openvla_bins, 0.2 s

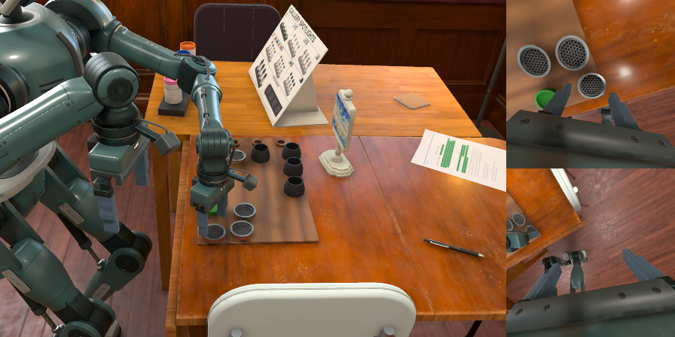R -199 50 806, -4 81 58, -20 56 -80, 110. L -93 121 1169, -5 81 58, -48 49 -73, 67. Base. Camera 838, 5 -81 -58

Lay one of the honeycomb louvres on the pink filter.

128 128 128 128 128 128 255 129 131 125 128 128 128 155 128 128 128
